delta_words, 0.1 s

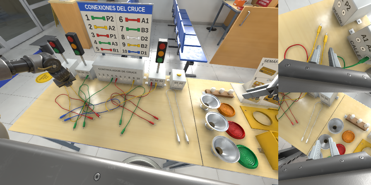R 432 320 251, -25 91 34, 81 0 59, 26. L -516 556 525, -37 84 39, 73 0 68, 25. Base. Camera 617, 0 78 62, 100 0 0

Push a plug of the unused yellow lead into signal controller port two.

R right 1 L right 1 down 5 tipaway 0 B500500500
